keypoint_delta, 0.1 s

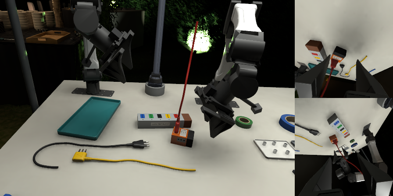R -58 215 598, 78 63 3, 20 -28 94, 75. L 217 341 503, -44 89 8, -3 7 -100, 75. Camera 423, 2 45 89, 100 -5 0

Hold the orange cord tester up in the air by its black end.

R511497500517486506499492510 L493506497482494510507499508
